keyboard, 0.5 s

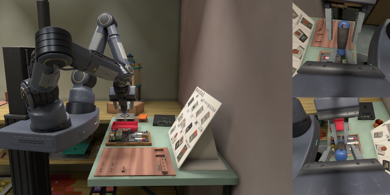R -102 250 1063, -2 71 71, 100 0 3, 62. L -103 272 1104, 3 71 -70, -100 0 -4, 26. Base. Camera 443, 0 19 98, 100 -1 0

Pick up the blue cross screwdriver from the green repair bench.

R> w1 x40 L> x26
